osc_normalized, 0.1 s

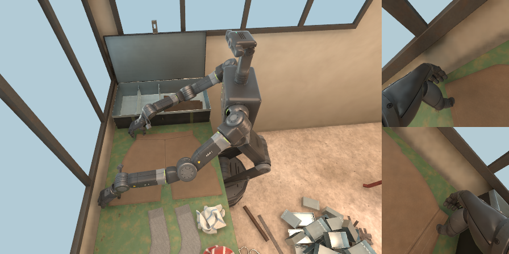R 606 50 845, 0 -1 -100, 96 27 0, 53, tips 15 13 124, 21 81 125, 4 81 125, -12 82 122, -27 84 110. L 655 486 844, 0 -1 -100, -97 -26 0, 54, tips 15 -12 124, 21 -81 125, 4 -81 125, -12 -82 122, -27 -84 110. Base. Camera 208 864 1933, 4 -64 -77, -100 -6 0

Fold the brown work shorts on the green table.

[0.000, -0.004, -0.028, 0.000, 0.000, 0.000, -0.12, 0.000, 0.000, 0.000, 0.000, 0.000, 0.000, 0.000, 0.000, 0.000, 0.000, 0.000, 0.000, 0.000, 0.000, 0.000, -0.002, -0.001, -0.025, 0.000, 0.000, 0.000, -0.11, 0.000, 0.000, 0.000, 0.000, 0.000, 0.000, 0.000, 0.000, 0.000, 0.000, 0.000, 0.000, 0.000, 0.000, 0.000, 0.000, 0.000, 0.000]
